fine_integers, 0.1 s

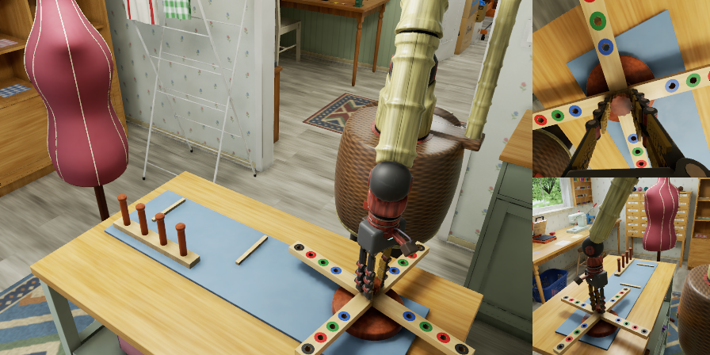R 525 129 101, -1 0 -100, 89 -45 0, 34. Camera 1309 325 875, -72 -44 -54, -52 85 0
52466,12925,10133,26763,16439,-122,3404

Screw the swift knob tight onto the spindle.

52482,12879,10098,29947,9189,-91,2022
